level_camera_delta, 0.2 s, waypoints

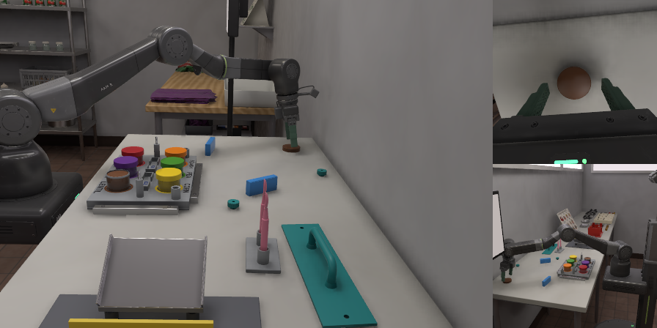R 163 371 1317, 17 99 0, 6 -1 -100, 82. Base. Camera 1268, 1 33 94, 100 -4 0

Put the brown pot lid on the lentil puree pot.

R499502500500500500500 B500500500
